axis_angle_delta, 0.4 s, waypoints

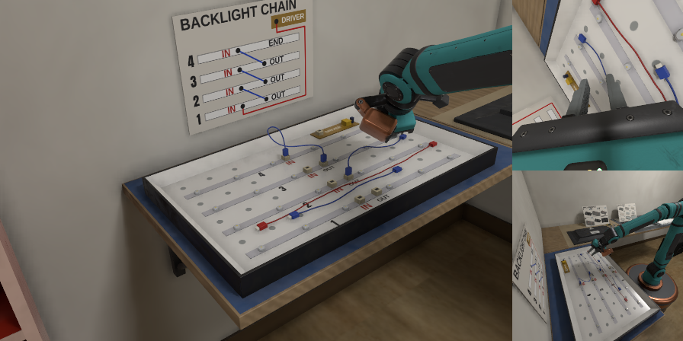R 561 -461 102, 28 -59 -76, -50 59 -63, 28. Camera 276 534 554, 49 -72 -48, -84 -53 -7

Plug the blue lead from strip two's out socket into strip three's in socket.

position: -0.1 -5.4 -0.5; rotation: -0.27 0.83 0.48 27.5
